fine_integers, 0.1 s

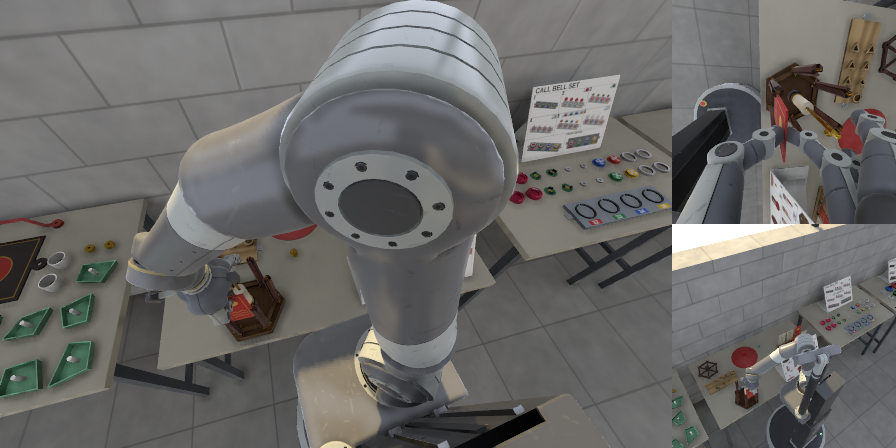R 316 303 1047, 16 -2 -99, 98 -9 16, 0, tips 0 -11 175, 30 96 176, 0 9 177, -30 95 176. Base. Camera 9 133 1681, 55 -19 -81, -33 -95 0
31628,30297,104741,22275,20398,1571,0,0,-1053,17455,3034,9563,17583,0,866,17731,-3034,9523,17585,0,0,0

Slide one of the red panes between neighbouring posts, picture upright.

31633,30317,100429,22277,20410,1644,0,0,1168,16186,3034,9546,17590,0,-2802,15476,-3034,9495,17597,-4,1,1
